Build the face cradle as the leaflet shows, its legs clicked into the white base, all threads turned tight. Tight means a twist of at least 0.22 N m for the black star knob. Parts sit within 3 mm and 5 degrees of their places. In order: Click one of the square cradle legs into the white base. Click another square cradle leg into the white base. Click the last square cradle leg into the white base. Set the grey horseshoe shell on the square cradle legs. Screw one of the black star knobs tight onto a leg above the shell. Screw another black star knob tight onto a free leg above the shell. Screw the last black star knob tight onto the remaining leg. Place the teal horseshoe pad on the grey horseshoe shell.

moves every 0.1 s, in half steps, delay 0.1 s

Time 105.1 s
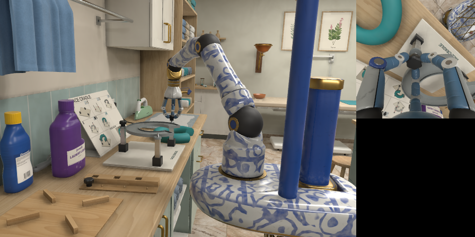C511 R494570609498600505495505400027t500477647i517509646m480511646e528487533

R498510501494500497500
R498506501492508498500
R498504501495546498500t500516493i491492495m512487493
R497504499497590499500t500517492i489491493m513485491
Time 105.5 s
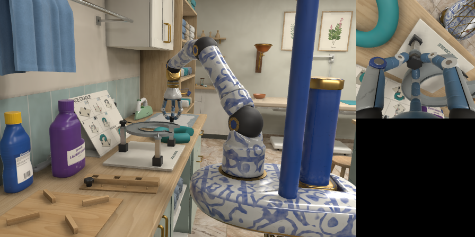C511 R494571609500600500489500401027t500477646i517509646m480512646e526489535

R496504497500612500500t500518491i487489492m515484490
R496504497500618500500t500517492
R497504499498618501500i487490493
R497504499498618501500
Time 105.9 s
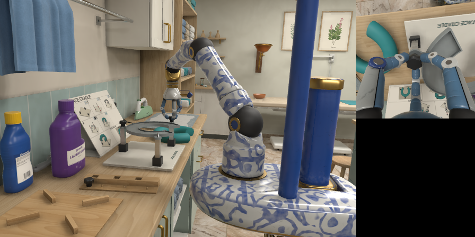C511 R493571609500600501421500439027t500477646i517509645m481512646e522490534

R497504499498618501500e473512492
R496504500498618501500
R496504500500618500500
R497504499500618500500
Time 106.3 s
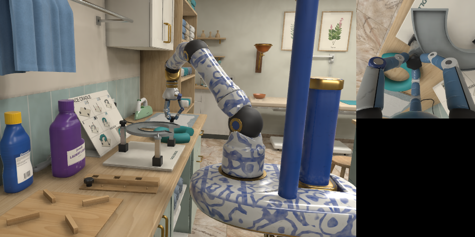C511 R493571609500600500402500520027t500477646i516509645m481511646e517492532

R497504499498618501500
R498504501498618501500
R498506501500618500500
R498506501500618500500e474516494
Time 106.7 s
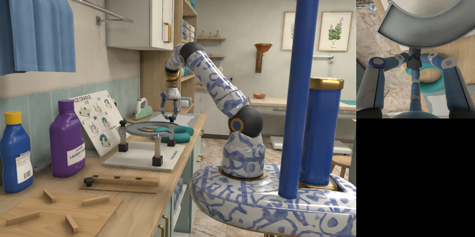C511 R493571610500600500451500587027t500477646i516509645m480512646e513495532

R500506500499618503500
R499506498501618502500
R499506498500618500500
R499506498498618501500i488490493m515483490
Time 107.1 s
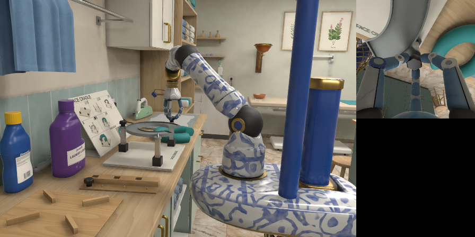C511 R493571610500600501534499594027t500478646i516510645m480512646e508497530

R499506498498618501500e475520496
R501506497500618500500
R498506496499616498500
R498506496500616500500
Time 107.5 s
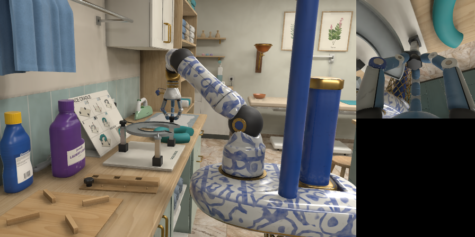C511 R493571610500600500594500535027t500478646i517510646m481512646e504501530

R498506496500618500500
R497506495500618500500
R497508495498618501500e479524495
R497508495498610501500e477526496
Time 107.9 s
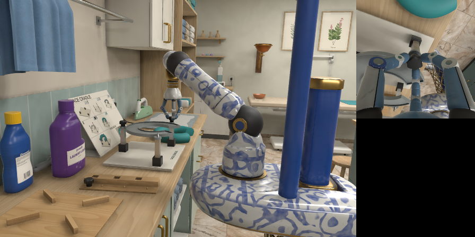C511 R494571610500600501593500463027t500478646i517509646m481512645e501504529

R498506496499570498500e486516499
R496506497499528498500
hold
Rm513483491
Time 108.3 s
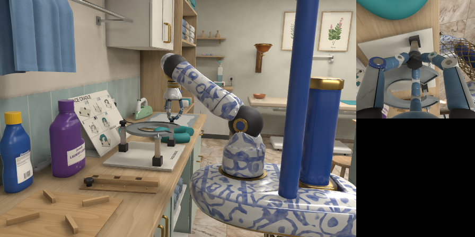C511 R494571610500600501561501421027t500477646i517509646m481512645e498507528

Rt500513494i490493495m510487493
Rt500505498i497498498m504495498
Rt500499500i501500500m499500500
Rt500499500i501501500m499501500
Rt500498500i501501500m498500500
Ri501500500m498501500
R499502498500498500500t500499500
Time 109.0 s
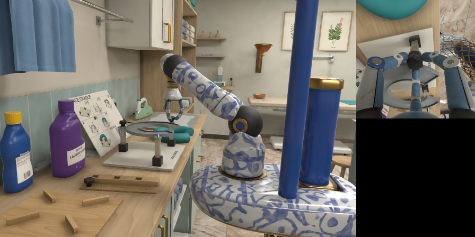C511 R494572609500600500561500421032t500475646i520511646m480513645e498507528

R497500499500490500500m499500500
R496500500500474500500
R496500500498438501500m501500500
R497498499498402501500t500501500
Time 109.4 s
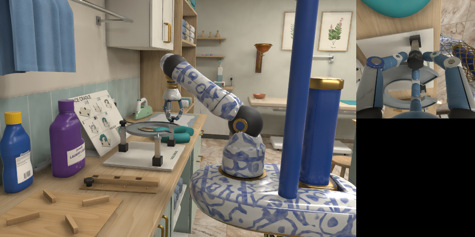C511 R493572609500600500568500426034t500474646i521512646m478513645e498507528

R500498500500384500500i498497499
R500498500501380502500i497497498e515482498
R500500500501380502500
R500500500500380500500i497496498
